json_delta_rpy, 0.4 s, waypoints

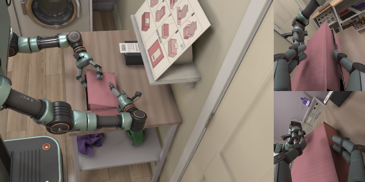R 540 -2 896, -21 95 -24, 59 -7 -80, 61, tips 0 -39 146, 12 38 147, -12 40 146. L 434 60 904, 24 -93 -29, -81 -3 -58, 60, tips 0 40 146, 12 -38 147, -12 -38 147. Base. Camera 345 -886 1967, 21 61 -76, 97 -20 10

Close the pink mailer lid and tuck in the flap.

{"right": {"position": {"x": -3.2, "y": 42.7, "z": -0.8}, "rotation": {"roll": -0.1, "pitch": 0.6, "yaw": -1.0}, "grip": 0.47, "thumb": {"thumb_x": 0.0, "thumb_y": -0.5, "thumb_z": -0.1}, "index": {"index_x": 0.0, "index_y": 0.3, "index_z": 0.0}, "middle": {"middle_x": 0.0, "middle_y": -5.0, "middle_z": 0.0}}, "left": {"position": {"x": 5.1, "y": 52.7, "z": -1.3}, "rotation": {"roll": -0.2, "pitch": -0.5, "yaw": -1.0}, "grip": 0.46, "thumb": {"thumb_x": 0.0, "thumb_y": -2.0, "thumb_z": -0.1}, "index": {"index_x": 0.0, "index_y": -0.4, "index_z": -0.1}, "middle": {"middle_x": 0.0, "middle_y": -0.3, "middle_z": 0.0}}, "base": {"forward": 0.0, "left": 0.1, "turn_left": 0.0}}
